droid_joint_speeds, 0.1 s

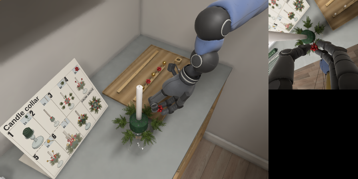R joints 85 61 -100 135 -64 -30 -75, 607 -245 260, 36 15 -92, -55 -76 -35, 14, tips 0 -19 176, 15 20 178, -15 16 178. Torso joints 917. Base. Camera 400 226 898, 38 -57 -73, -83 -56 0

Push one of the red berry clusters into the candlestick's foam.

[-0.19, -0.21, -0.05, 0.09, 0.10, -0.49, 0.13, 1.00, 0.000, 0.000, 0.000, 0.000, 0.000, 0.000, 0.000, 0.000, 0.000, 0.000, 0.000, 0.000, 0.00]
